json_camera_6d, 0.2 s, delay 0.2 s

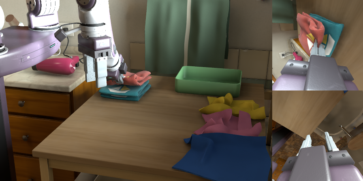R -109 -29 1081, 1 94 34, 56 28 -78, 49. L -64 -44 1562, 19 43 88, -19 90 -39, 6. Base. Camera 1383, -1 -94 -34
{"right": {"position": [-0.109, -0.029, 1.081], "rotation": [0.829, -0.203, 0.521, 0.558, 0.279, -0.781], "gripper": 0.049}, "left": {"position": [-0.064, -0.044, 1.562], "rotation": [0.963, 0.096, -0.250, -0.192, 0.899, -0.393], "gripper": 0.006}, "base": [0.000, 0.000, 0.000]}

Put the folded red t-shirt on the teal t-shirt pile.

{"right": {"position": [-0.109, -0.029, 1.081], "rotation": [0.829, -0.203, 0.520, 0.558, 0.279, -0.781], "gripper": 0.049}, "left": {"position": [-0.068, -0.028, 1.553], "rotation": [0.961, 0.092, -0.261, -0.178, 0.927, -0.329], "gripper": 0.004}, "base": [0.000, 0.000, 0.000]}
